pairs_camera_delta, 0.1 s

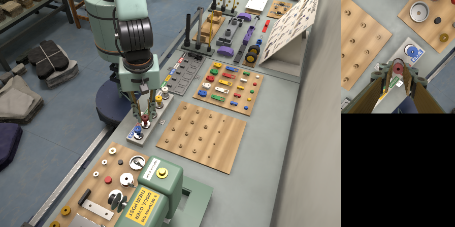R -95 6 947, 0 65 76, -99 9 -8, 26. Base. Camera 1590, 0 -65 -76

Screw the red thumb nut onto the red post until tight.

position x=+0 y=+1 z=+1 rotation rx=+0.0 ry=+12.6 rz=+14.9 grip=-6 | base forward=+0 left=+0 turn_left=+0.0
